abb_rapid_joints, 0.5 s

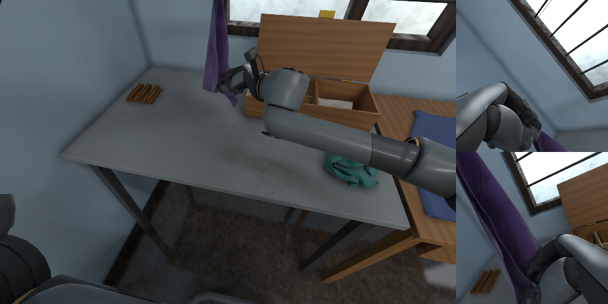R joints 68 42 -69 105 26 -38 130, 625 137 208, 9 87 -49, 99 -11 -1, 18, tips 17 30 124, 25 64 124, 6 64 124, -13 40 67. L joints 122 55 -91 99 58 -102 97, 645 132 446, 41 33 -85, -67 -52 -53, 0, tips 16 -46 121, 24 -54 124, 6 -48 121, -14 -43 57. Torso joints 537. Base. Head 12 49. Camera 127 16 509, 65 13 -75, 20 -98 0
T_ROB_R: MoveAbsJ [67.9,41.9,-68.5,105.0,26.4,-38.2,129.8], vmax, fine, tool0;
T_ROB_R: g_MoveTo 17.5;
T_ROB_R: Set_thumb [16.7,29.6,123.7];
T_ROB_R: Set_index [25.0,63.5,124.3];
T_ROB_R: Set_middle [5.6,63.7,124.1];
T_ROB_R: Set_ring [-13.1,40.2,66.7];
T_ROB_L: MoveAbsJ [121.5,54.6,-91.4,99.3,57.6,-101.8,97.1], vmax, fine, tool0;
T_ROB_L: g_MoveTo 0.0;
T_ROB_L: Set_thumb [16.2,-45.7,121.1];
T_ROB_L: Set_index [24.1,-54.3,124.2];
T_ROB_L: Set_middle [5.6,-48.2,121.3];
T_ROB_L: Set_ring [-13.6,-43.0,56.7];
Set_torso [537.2];
Set_base [0.0,0.0,0.0];
Set_head [11.6,48.7];

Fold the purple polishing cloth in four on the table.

T_ROB_R: MoveAbsJ [68.2,41.3,-68.5,104.5,26.4,-38.4,129.8], vmax, fine, tool0;
T_ROB_R: g_MoveTo 0.0;
T_ROB_R: Set_thumb [18.7,46.8,118.5];
T_ROB_R: Set_index [24.0,56.7,122.3];
T_ROB_R: Set_middle [5.6,56.7,122.1];
T_ROB_R: Set_ring [-13.1,40.2,63.7];
T_ROB_L: Set_thumb [20.1,-64.2,112.0];
T_ROB_L: Set_index [23.3,-41.4,118.6];
T_ROB_L: Set_middle [5.6,-42.8,118.0];
T_ROB_L: Set_ring [-13.4,-43.1,56.6];
Set_head [11.6,48.6];
